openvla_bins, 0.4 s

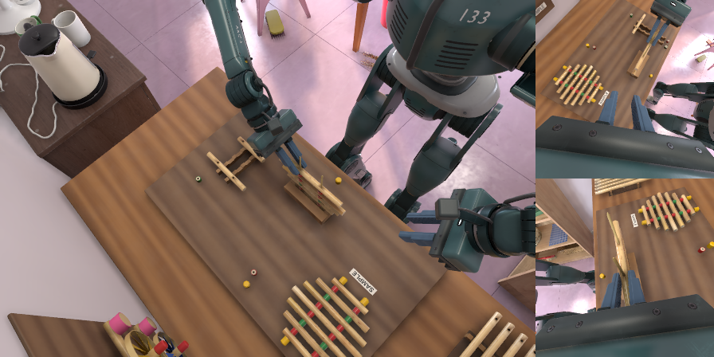R 67 -28 826, 55 74 39, -72 66 -22, 13. L 239 81 604, -42 10 90, 48 -82 31, 25. Base. Camera 1721, -10 -41 -91

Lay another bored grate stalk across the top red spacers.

128 128 128 128 128 128 59 128 128 128 128 128 128 58 128 128 128
